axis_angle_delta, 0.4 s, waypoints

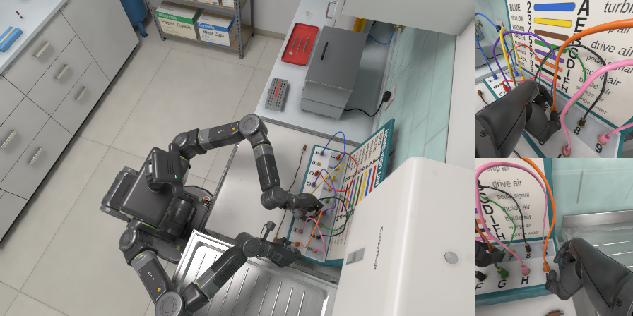R 662 -18 87, 28 55 -79, 91 -41 3, 8, tips 18 31 106, 18 63 108, 7 44 69, -10 41 61, -22 40 55. L 708 109 116, 52 -29 -81, -52 -85 -3, 2, tips 17 -34 106, 18 -57 108, 6 -45 62, -10 -43 56, -22 -42 51. Base. Camera 594 -217 1222, -21 38 -90, 93 36 -7

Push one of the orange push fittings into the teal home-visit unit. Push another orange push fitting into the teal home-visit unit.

right position: -5.6 -2.5 2.9; rotation: -0.65 -0.06 0.76 0.5; gripper: 1.5; thumb: -0.1 -0.5 0.1; index: -0.1 0.4 0.0; middle: 0.0 -0.1 0.5; ring: 0.0 -0.1 0.5; little: 0.1 -0.2 0.3
left position: 4.0 -0.8 -1.5; rotation: -0.08 -0.31 0.95 0.3; gripper: 0.0; thumb: 0.4 -2.2 -1.4; index: 0.5 2.0 -1.4; middle: 0.0 0.0 0.0; ring: 0.0 -0.1 0.0; little: 0.0 0.0 0.0
base: 0.0 0.0 0.0
